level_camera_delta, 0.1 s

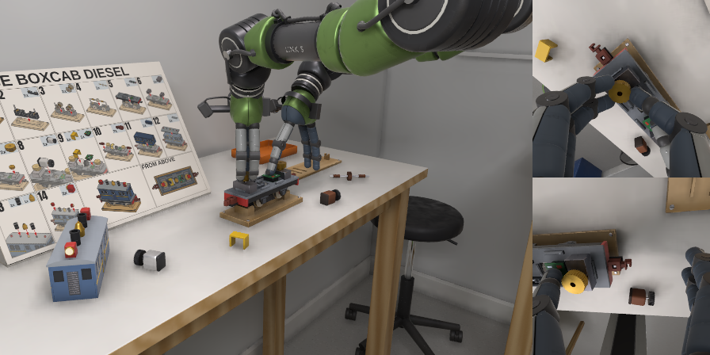R 60 283 943, -9 99 -11, 62 14 77, 126, tips 0 -75 146, 12 74 147, -12 74 147. L -32 261 826, 0 100 -5, -11 5 99, 14, tips 0 17 144, 12 -16 146, -12 -13 146. Base. Camera 351, 1 31 95, 100 -2 0

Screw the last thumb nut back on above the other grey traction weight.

R503507500503500497491t500515504i500500500m500500500 L500501501500565500486t500491497i500509497m500507497 B500500500
